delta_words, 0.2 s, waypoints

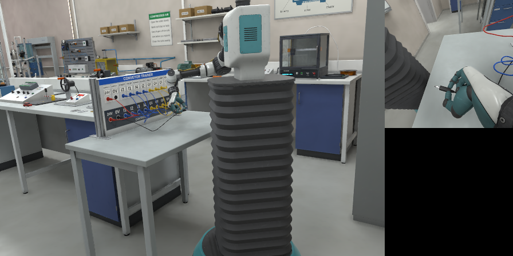R -70 362 1810, 64 71 -31, -64 26 -73, 1, tips 18 35 105, 19 57 107, 6 45 63, -10 43 56, -22 42 51. Base. Camera 1256, -1 25 97, 100 6 0

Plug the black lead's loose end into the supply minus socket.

R left 12 up 14 near 2 tipaway 2 cw 8 tipright 6 close 1t501505498i501496498m500500500r501500500l500500500 B500500500
